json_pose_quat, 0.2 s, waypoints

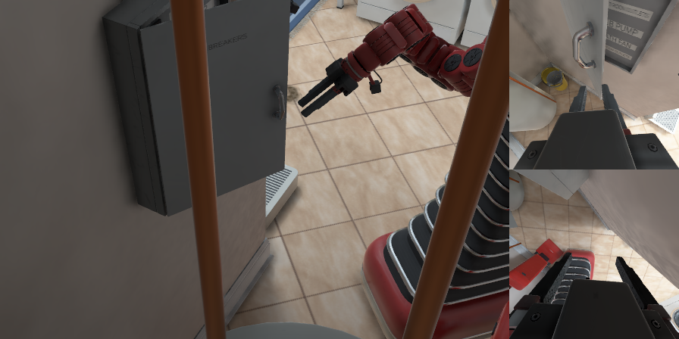R 654 -170 1169, 0 0 -100, 0 -100 0, 80. L 630 104 1226, 73 -9 -68, -11 -99 1, 27. Camera 1070 1286 2294, -18 -68 -71, -96 26 -1
{"right": {"position": [0.654, -0.170, 1.169], "rotation": [0.000, -1.000, 0.000, 0.002], "gripper": 0.080}, "left": {"position": [0.630, 0.104, 1.226], "rotation": [0.027, 0.916, -0.048, 0.398], "gripper": 0.027}}

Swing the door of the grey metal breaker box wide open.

{"right": {"position": [0.655, -0.170, 1.169], "rotation": [0.000, -1.000, 0.000, 0.001]}, "left": {"position": [0.662, 0.033, 1.216], "rotation": [-0.049, 0.916, 0.112, 0.383]}}
